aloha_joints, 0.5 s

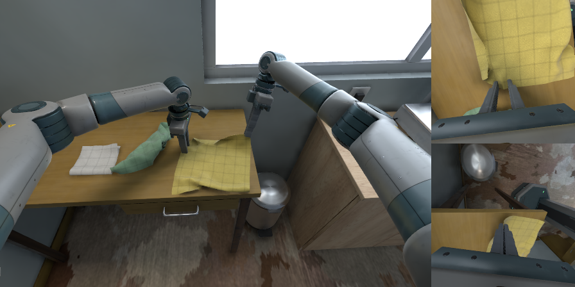R joints 69 20 -64 55 86 -101 -56, 688 -157 903, -33 26 -91, -94 0 34, 2. L joints 75 20 -90 78 77 -82 -40, 674 88 853, 0 0 -100, -99 15 0, 26. Torso joints 765. Base. Head -3 49. Camera 135 -4 1488, 65 -3 -75, -5 -100 0
[1.301, 0.347, -1.570, 1.355, 1.336, -1.430, -0.700, 0.20, 1.198, 0.356, -1.121, 0.954, 1.505, -1.765, -0.969, 0.01, 0.765, 0.000, 0.000, 0.000, -0.050, 0.851]

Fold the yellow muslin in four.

[1.297, 0.354, -1.571, 1.370, 1.331, -1.428, -0.691, 0.13, 1.198, 0.354, -1.121, 0.951, 1.505, -1.765, -0.971, 0.00, 0.765, 0.000, 0.000, 0.000, -0.051, 0.851]
